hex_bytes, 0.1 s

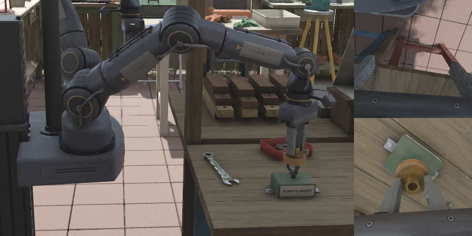R 317 504 1413, 0 100 0, -70 0 -72, 32. L -149 364 1928, 0 100 0, -20 0 98, 110. Base. Camera 629, 1 29 96, 100 -2 0

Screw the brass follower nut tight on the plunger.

7FD7FD7F880680A7E9FFF800800800800800800000800800800
